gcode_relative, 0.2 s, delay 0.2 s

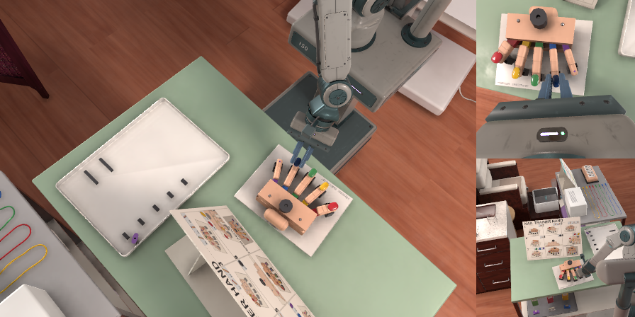R 468 176 921, 45 14 -88, 30 -95 0, 14. Base. Camera 929 329 1904, -33 -24 -91, -71 70 7

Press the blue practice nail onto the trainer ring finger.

G91 G1 X-0.1 Y-0.2 Z-5.0 A0.0 B0.0 C0.0 S7.6
